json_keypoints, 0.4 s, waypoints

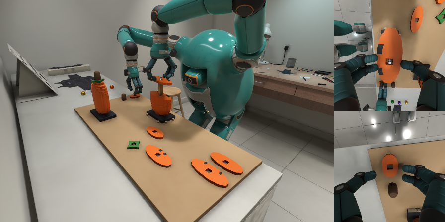R 376 -236 844, 0 1 -100, 6 100 0, 51, tips 0 -35 132, 12 33 133, -12 34 133. L 400 42 987, 1 0 -100, 100 0 1, 44, tips 0 31 130, 12 -30 131, -12 -30 131. Base. Camera 853 632 1206, -57 -69 -44, -77 63 1
{"right": {"points": [376.1, -237.1, 964.1, 373.3, -272.0, 843.9, 377.9, -200.8, 844.2], "thumb": [0.0, -34.9, 131.6], "index": [11.5, 33.3, 132.5], "middle": [-11.5, 33.8, 132.9]}, "left": {"points": [399.2, 42.2, 1107.0, 431.6, 41.8, 987.2, 368.1, 41.9, 986.8], "thumb": [0.0, 31.0, 130.0], "index": [11.5, -29.6, 131.0], "middle": [-11.5, -29.6, 131.0]}, "base": [0.0, 0.0, 0.000]}

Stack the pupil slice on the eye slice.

{"right": {"points": [376.2, -237.2, 964.1, 373.4, -272.1, 843.9, 378.0, -200.9, 844.2], "index": [11.5, 33.4, 132.4], "middle": [-11.5, 33.5, 132.8]}, "left": {"points": [399.9, 42.3, 1080.1, 425.2, 41.9, 960.3, 376.3, 41.8, 959.9], "thumb": [0.0, 22.1, 126.8], "index": [11.5, -22.7, 128.7], "middle": [-11.5, -22.7, 128.6]}, "base": [-0.2, -0.1, 0.000]}
